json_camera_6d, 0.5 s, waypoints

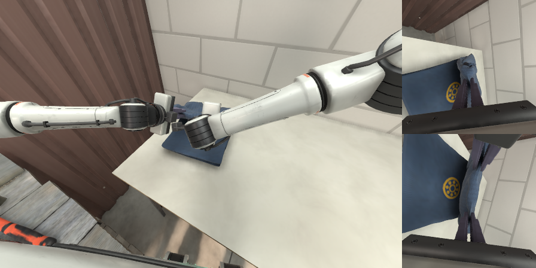R 58 -59 538, 23 -21 95, 12 -96 -24, 7. L -81 -91 572, 32 -18 93, 23 -94 -26, 9. Base. Head 8 46. Camera 503, 0 -70 -72
{"right": {"position": [0.058, -0.059, 0.538], "rotation": [-0.966, -0.171, 0.192, 0.123, -0.963, -0.241], "gripper": 0.007}, "left": {"position": [-0.081, -0.091, 0.572], "rotation": [-0.919, -0.296, 0.261, 0.228, -0.937, -0.263], "gripper": 0.009}, "base": [0.000, 0.000, 0.000], "head": [0.141, 0.799]}

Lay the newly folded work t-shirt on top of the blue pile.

{"right": {"position": [0.040, 0.029, 0.557], "rotation": [-0.963, -0.194, 0.190, 0.134, -0.948, -0.289], "gripper": 0.006}, "left": {"position": [-0.098, -0.004, 0.590], "rotation": [-0.925, -0.270, 0.269, 0.186, -0.936, -0.300], "gripper": 0.004}, "base": [0.000, 0.000, 0.000], "head": [0.142, 0.799]}
